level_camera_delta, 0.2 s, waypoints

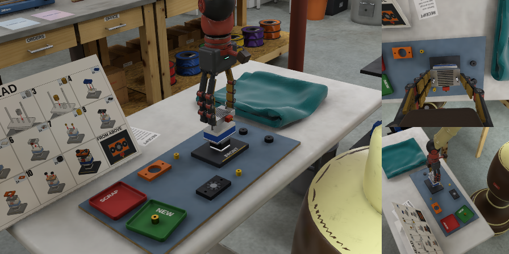R 46 496 1009, 0 100 1, 68 0 74, 77. Camera 631, -3 47 88, 100 6 0

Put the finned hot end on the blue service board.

R501461500500500500494
